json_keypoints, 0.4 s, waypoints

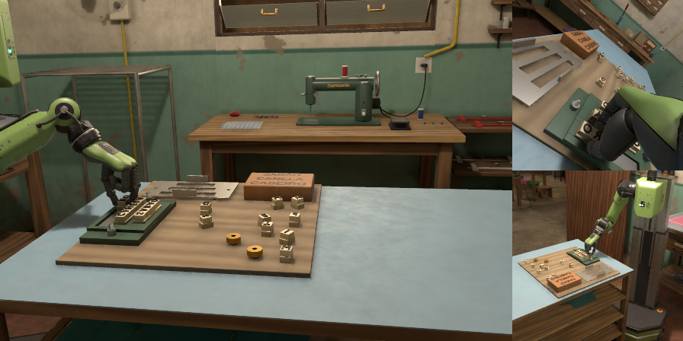R 373 -273 49, 1 -4 -100, 92 -39 3, 11, tips 14 28 124, 16 63 125, 6 44 72, -10 40 63. Base. Camera 431 -1369 407, 21 94 -27, 97 -23 -3
{"arm": {"points": [371.5, -267.5, 169.2, 358.9, -266.7, 48.9, 387.3, -278.7, 49.8], "thumb": [14.3, 28.0, 124.2], "index": [15.5, 63.1, 125.2], "middle": [6.1, 44.4, 71.8], "ring": [-9.6, 40.4, 62.9]}, "base": [0.0, 0.0, 0.000]}

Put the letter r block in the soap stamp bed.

{"arm": {"points": [371.3, -267.5, 172.1, 358.0, -266.6, 51.8, 388.0, -279.2, 52.8], "thumb": [14.5, 27.7, 124.2], "index": [14.6, 65.2, 125.2], "middle": [6.0, 44.3, 72.1], "ring": [-9.6, 40.4, 62.8]}}
